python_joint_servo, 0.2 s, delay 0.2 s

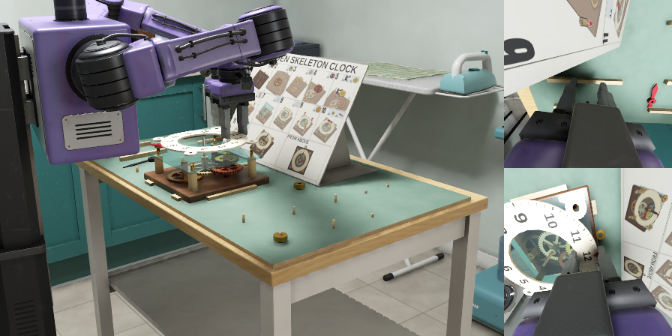R joints 101 5 79 92 -50 -96 13, 417 82 118, 0 0 -100, 98 18 0, 37. L joints 126 61 36 96 -52 -80 -40, 507 390 73, 0 0 -100, -100 -6 0, 41. Torso joints 754. Base. Camera -139 -1334 501, 37 88 -30, 92 -40 -2
right.servo_j([1.768, 0.093, 1.377, 1.606, -0.874, -1.669, 0.229])
right.gripper.move(0.037)
left.servo_j([2.203, 1.065, 0.626, 1.681, -0.908, -1.392, -0.695])
left.gripper.move(0.041)
torso.move(0.754)
base.move(0.000, 0.000, 0.000)

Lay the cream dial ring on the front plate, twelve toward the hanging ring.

right.servo_j([1.755, 0.085, 1.371, 1.602, -0.891, -1.657, 0.207])
right.gripper.move(0.027)
left.servo_j([2.202, 1.066, 0.627, 1.681, -0.907, -1.392, -0.696])
